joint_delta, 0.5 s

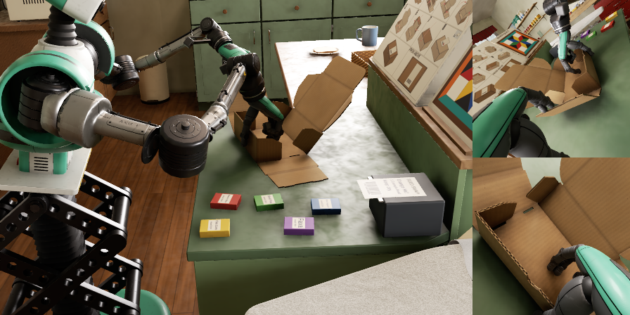R joints 83 26 -69 97 62 -88 40, 519 -8 26, -27 -10 -96, 87 41 -28, 62, tips 15 5 124, 23 82 124, 6 82 124, -10 40 65, -21 40 58. L joints 32 59 -1 102 104 -74 -48, 515 284 94, 20 -28 -94, -41 84 -34, 77, tips 15 -3 126, 24 -94 126, 7 -95 126, -10 -41 66, -21 -39 59. Torso joints 183. Base. Camera 336 -1266 567, 9 90 -42, 99 -12 -5

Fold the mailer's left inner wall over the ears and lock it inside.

R493492487477508491489504t500502500i500504501m500506501r500500499l500500500 L425504565515511516458491t500498499i500506499m500509500r500500501l500500501 T499 B500500500
